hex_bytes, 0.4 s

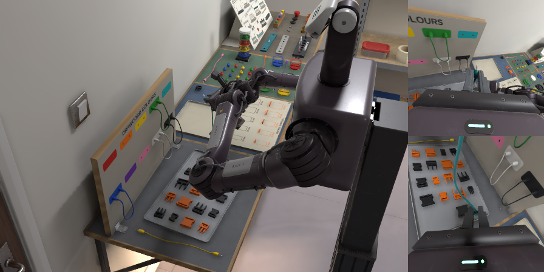R 37 1159 1456, -63 70 -33, -68 -30 66, 10. L 15 958 1411, -50 55 67, 68 -23 69, 10. Base. Camera 1276, 0 63 78, 100 0 0

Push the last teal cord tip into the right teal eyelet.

79AB0A59473C8872E2FFE8907889566D38B6505FFF800800800
